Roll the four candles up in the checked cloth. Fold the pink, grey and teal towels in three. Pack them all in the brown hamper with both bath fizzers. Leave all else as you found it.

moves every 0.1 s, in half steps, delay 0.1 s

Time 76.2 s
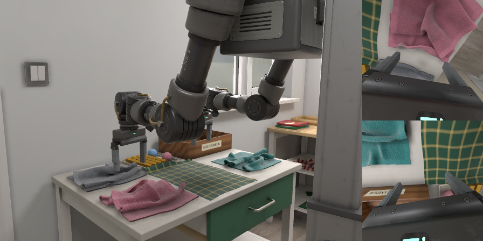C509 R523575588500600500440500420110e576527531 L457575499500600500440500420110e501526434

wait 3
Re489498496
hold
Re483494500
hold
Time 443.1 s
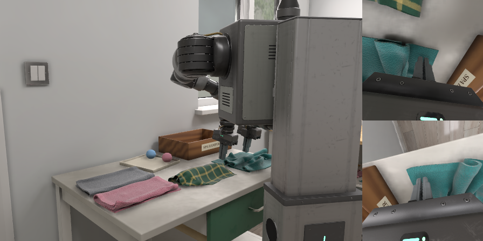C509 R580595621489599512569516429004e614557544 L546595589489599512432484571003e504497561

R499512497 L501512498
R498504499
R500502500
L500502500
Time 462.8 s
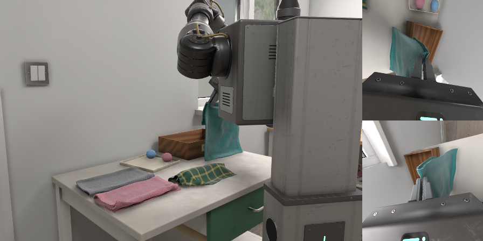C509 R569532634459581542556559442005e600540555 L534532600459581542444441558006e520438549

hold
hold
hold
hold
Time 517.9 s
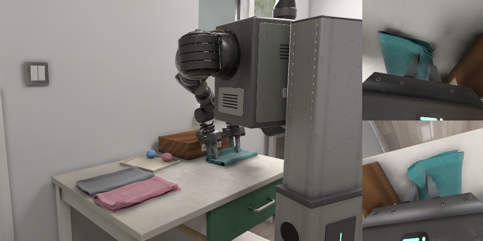C509 R569597629511599489569484429024e600549568 L538597598521598499431516571024e510500542

R499502502500500500490 L499502502500500500490
R500504500500500500492 L497504501500500500491
R500504500500500500493 L497504501500500500492
R500504500500500500493 L498504499500500500494
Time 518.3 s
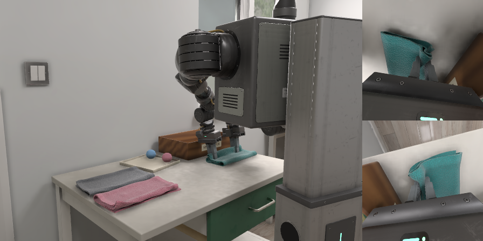C509 R569597629511599489569484429014e600549568 L538596598521598498432516571013e511499542

R499504502500500500494 L500504500499500502494
R499504502499500502494 L500506500499500502493
hold
hold
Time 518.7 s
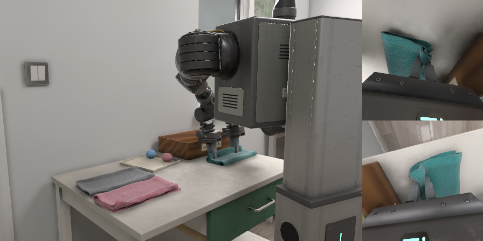C509 R569597629511599488569484429013e600549568 L538596598520598498431516571012e511499542

hold
hold
R500500500502500501500 L498502499502500501500
R500496500504500501500 L500498500504498501500
R503490499507500505500 L500492500505498504500
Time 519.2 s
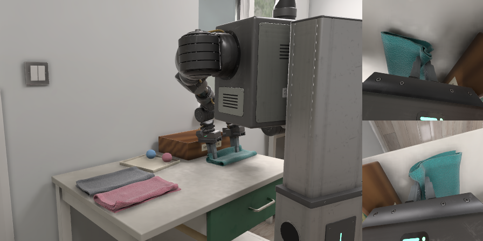C509 R569597629510599489569485429013e600549568 L538596598520598499431515571012e510499542

R503482497508500507500 L501486498506500507500e487488501
R503476497510500508500 L501480498510500508500e478484502
R503472497511500509500 L501476496511500511500e478482502
R504470495513500512500 L501468498513500512500e479474504
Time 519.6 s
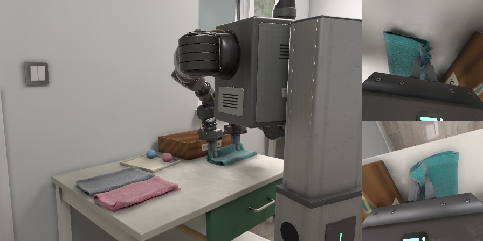C509 R570593629506600495570493429012e602552565 L538593598515599505430507571011e507496543

R504466495514500514500 L501466498514500514500e481470499
R503470497513500512500 L503468497513500512500
R503478499510500508500 L503476497509500510500
R501488498506500507500
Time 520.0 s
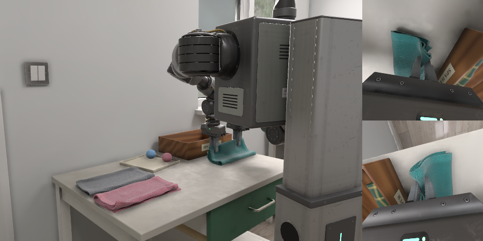C509 R570587628497600504570505429013e605557561 L539587597507599513430495572011e503490543

R500496500 L500496500
R500500500500500500500 L500500500502500501500
hold
hold
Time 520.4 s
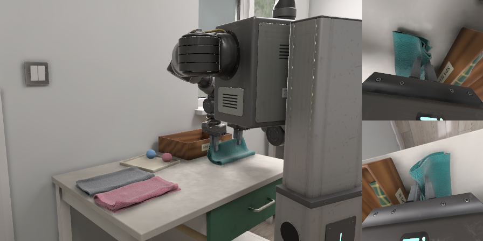C509 R570586628495600505570507429013e605558560 L539586597505599515430493572011e502489543

R500500500
R500494500503500503500 L500492500502500501500
R501482498506500507500 L501482498507500505500
R501464496511500511500 L501464496511500509500
R500448496514500514500 L502448494516500513500
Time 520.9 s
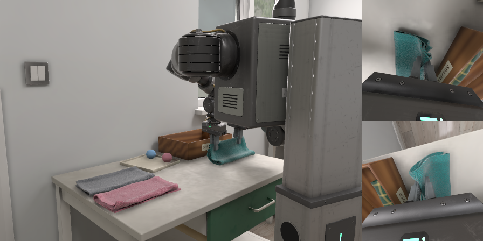C509 R570584628493600507570510429013e605558559 L539584597504598517431491571011e502487543

R497438497517500516500 L499436497517500516500
R494434498517500516500 L496434499517500518500
R493432501517500518500 L491432501519500518500e512438496
R487426506519500518500 L487426506519500518500
